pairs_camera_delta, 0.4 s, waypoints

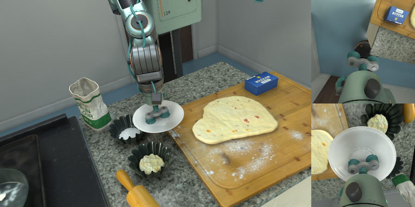R 6 42 721, 16 81 56, -89 36 -27, 0. L 408 -393 926, 15 80 58, -89 36 -28, 40. Camera 558, -15 -80 -58

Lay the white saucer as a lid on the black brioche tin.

R: position x=-27 y=+67 z=-50 rotation rx=-0.3 ry=+0.0 rz=-0.4 | L: position x=+0 y=+0 z=+0 rotation rx=+0.1 ry=+0.0 rz=+0.0
